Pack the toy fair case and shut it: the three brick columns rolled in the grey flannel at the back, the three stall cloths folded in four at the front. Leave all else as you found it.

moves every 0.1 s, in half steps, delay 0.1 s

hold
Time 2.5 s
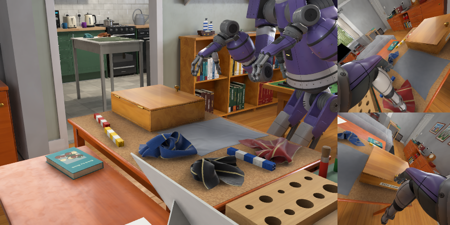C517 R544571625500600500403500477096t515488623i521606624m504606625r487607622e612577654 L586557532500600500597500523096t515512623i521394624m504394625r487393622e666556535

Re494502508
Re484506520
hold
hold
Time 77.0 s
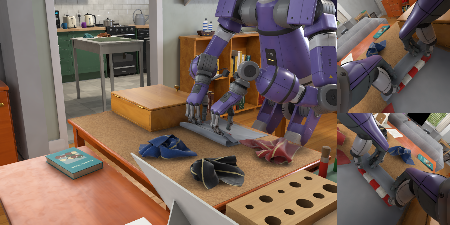C517 R531605560515598510438517423013t515533625i521561626m504562626r487561622e539573647 L549604534515598510594483529015t515469625i521439626m504439626r487438621e635577527

R496488495498500503500t500505500i500495500m500494500r500495500 L496490499498500503500t500494500i500505500m500505500r500505500
R494490494498500506500t500505499i500496499m500498500r500493500 L492492497496500507500t500494500i500504500m500504500r500505500
R494494491496502509500t502516495i499490497m501495498r500493500 L489494495494498508500t500495500
R492500490493502510500t500504499i500497499m500498499r500497500 L487498494493498510500t500495498i500503499m500502499
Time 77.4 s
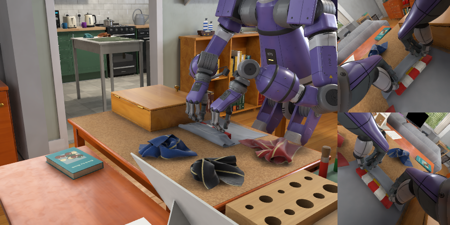C517 R530602558510599508437512423000t515540624i521554625m504557625r487554622e539573646 L547602534511599507595488529004t515463625i521444626m504444626r487444621e635577527

R491502489492502512500t501509497i500494498m500496499r500496500 L486500496492500512500t500499500i500501500
R489502488491500513500t500495502i500502501m500500501r500503500 L486502496491500513500
R490502486491500513500m500501501 L486502496491498513500i500499500
R492502490493502510500 L489502495493498510500m500499500
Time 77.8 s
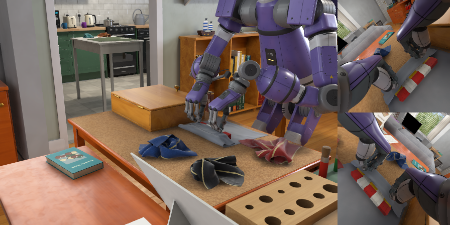C517 R528603556502600502436503423000t515540624i521555626m504555625r487554622e540574647 L544603532502600501595498531002t515462625i521445625m504445625r487444621e637577528

R493500493496502507500 L491502496494500508500
hold
R498500499499500502500
hold
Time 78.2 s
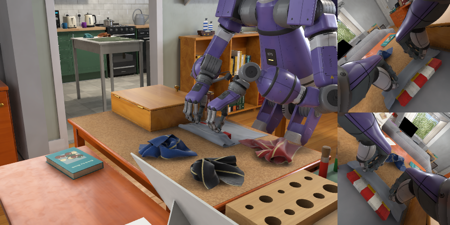C517 R527603555499600500436499423002t515538625i521555626m504555625r487556622e541574647 L542603532498600499595502531002t515462625i521445625m504444625r487444621e638577529

hold
R500504500 L500504500
R500508500 L500508500
R502510501 L500510500
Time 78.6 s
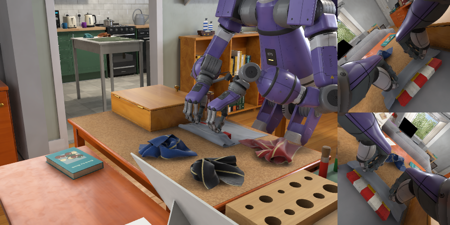C517 R527604555499600500436499423002t515538625i521555626m504555625r487556622e541574647 L542604532498600499595502531002t515462625i521445625m504444625r487444621e638577529

R502510501 L500510500
R500510500 L500510500
R500510500 L500510500
hold
